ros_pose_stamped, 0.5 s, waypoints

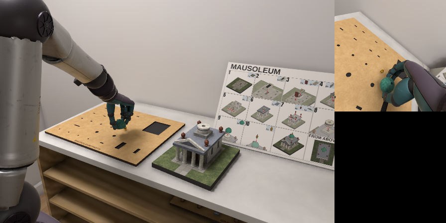R 536 121 70, 0 0 -100, 100 -1 0, 37, tips 15 21 124, 24 72 126, 6 72 125, -10 41 58, -22 41 52. Base. Camera -121 -458 486, 79 46 -40, 50 -86 0
pose: {position: {x: 0.5356, y: 0.1214, z: 0.0699}, orientation: {x: 0.710, y: 0.704, z: 0.000, w: 0.001}}
gripper: {position: 0.0367}
thumb: {thumb_x: 0.0147, thumb_y: 0.0205, thumb_z: 0.1244}
index: {index_x: 0.0239, index_y: 0.0722, index_z: 0.1256}
middle: {middle_x: 0.0060, middle_y: 0.0722, middle_z: 0.1251}
ring: {ring_x: -0.0098, ring_y: 0.0408, ring_z: 0.0577}
little: {little_x: -0.0217, little_y: 0.0410, little_z: 0.0525}
base: {forward: 0.0000, left: 0.0000, turn_left: 0.000}

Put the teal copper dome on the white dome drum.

pose: {position: {x: 0.5575, y: -0.0108, z: 0.0851}, orientation: {x: 0.709, y: 0.705, z: 0.002, w: -0.001}}
gripper: {position: 0.0223}
thumb: {thumb_x: 0.0158, thumb_y: 0.0315, thumb_z: 0.1223}
index: {index_x: 0.0230, index_y: 0.0662, index_z: 0.1244}
middle: {middle_x: 0.0060, middle_y: 0.0672, middle_z: 0.1241}
ring: {ring_x: -0.0107, ring_y: 0.0422, ring_z: 0.0557}
little: {little_x: -0.0216, little_y: 0.0419, little_z: 0.0508}
base: {forward: 0.0000, left: 0.0005, turn_left: 0.000}
